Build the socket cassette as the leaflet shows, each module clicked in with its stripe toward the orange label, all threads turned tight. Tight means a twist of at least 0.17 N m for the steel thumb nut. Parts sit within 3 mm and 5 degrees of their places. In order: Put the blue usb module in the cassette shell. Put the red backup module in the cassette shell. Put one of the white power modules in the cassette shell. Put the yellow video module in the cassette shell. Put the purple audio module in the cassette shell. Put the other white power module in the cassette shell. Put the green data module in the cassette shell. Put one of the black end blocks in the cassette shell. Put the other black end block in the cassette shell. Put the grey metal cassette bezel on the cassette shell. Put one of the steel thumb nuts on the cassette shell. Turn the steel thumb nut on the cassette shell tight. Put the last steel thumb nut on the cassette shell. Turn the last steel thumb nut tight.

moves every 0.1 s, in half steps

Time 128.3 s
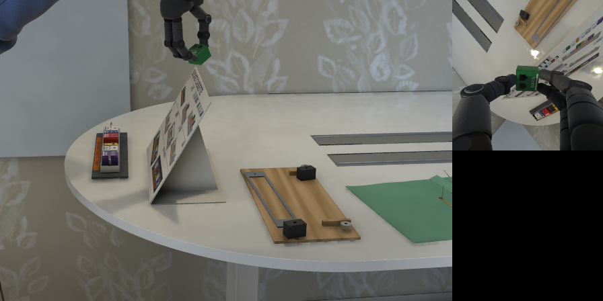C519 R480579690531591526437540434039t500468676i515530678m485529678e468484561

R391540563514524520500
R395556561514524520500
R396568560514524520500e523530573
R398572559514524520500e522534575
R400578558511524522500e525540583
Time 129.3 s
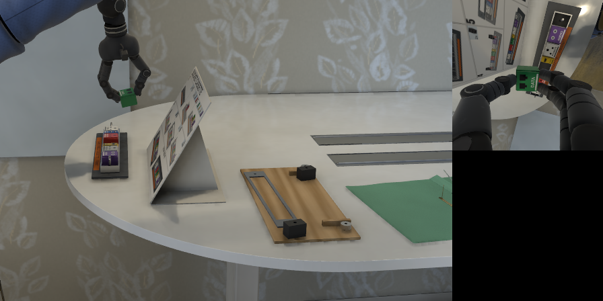C519 R430619721507598519403512477039t500468676i515530678m485529678e475500612

R428588548466522525500e485562633
R438588540469516519500e484568620
R455578527479510512500e489560586
R470568516490504506500
R485548507
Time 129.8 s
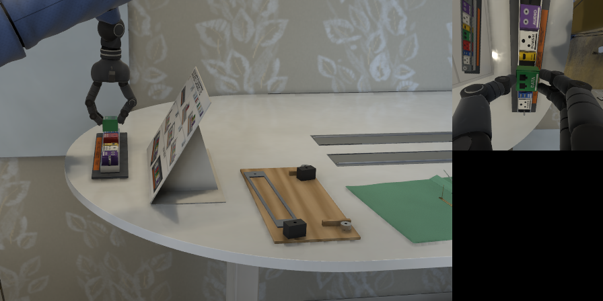C519 R418640729495600499401495487039t500468676i515530678m485529678e472514640

R493534500
R499516498
R497508499
hold
hold
hold
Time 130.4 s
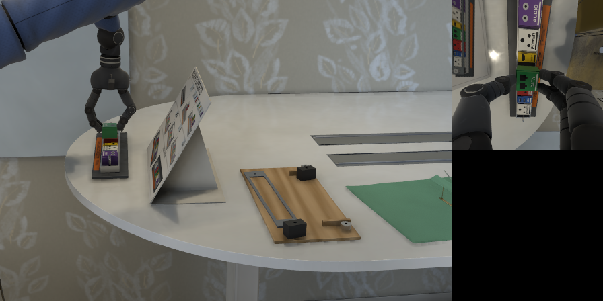C519 R418644728495600500401495486039t500468676i515530678m485529678e472518642

hold
hold
hold
R498500501
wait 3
R497500499501502495500
